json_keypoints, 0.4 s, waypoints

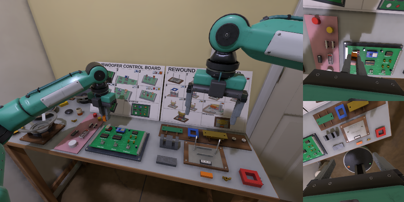R 501 9 246, 0 0 -100, 0 -100 0, 110. L 539 431 95, 0 0 -100, 5 -100 0, 15. Base. Camera 138 37 477, 80 33 -50, 38 -92 0
{"right": {"points": [501.6, 8.9, 365.8, 501.4, 73.6, 245.7, 501.3, -56.4, 246.0]}, "left": {"points": [538.4, 430.5, 215.3, 539.6, 413.5, 95.3, 537.9, 448.3, 95.4]}, "base": [0.0, 0.0, 0.000]}

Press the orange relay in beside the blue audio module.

{"right": {"points": [501.7, 8.6, 365.7, 501.6, 73.5, 245.6, 501.5, -56.5, 245.7]}, "left": {"points": [548.5, 363.4, 214.9, 555.8, 356.5, 94.9, 540.4, 369.2, 94.9]}, "base": [0.1, 0.0, 0.000]}
